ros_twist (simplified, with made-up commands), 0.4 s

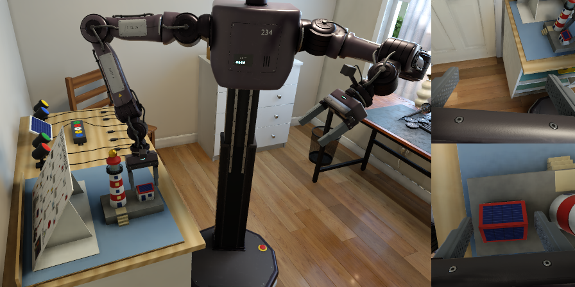R 243 -366 101, 25 11 -96, 41 -91 0, 77. L 491 128 485, 17 -75 -63, -98 -19 -4, 110. Base. Camera 1272 -140 879, -87 2 -50, 0 100 5

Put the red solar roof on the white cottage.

right_twist: {linear: {x: -0.093, y: -0.006, z: 0.094}, angular: {x: 0.00, y: 0.00, z: 0.00}}
right_gripper: {position: 0.077}
left_twist: {linear: {x: 0.001, y: 0.000, z: 0.000}, angular: {x: 0.00, y: 0.00, z: 0.00}}
left_gripper: {position: 0.110}
cmd_vel: {linear: {x: 0.000, y: 0.000}, angular: {z: 0.000}}
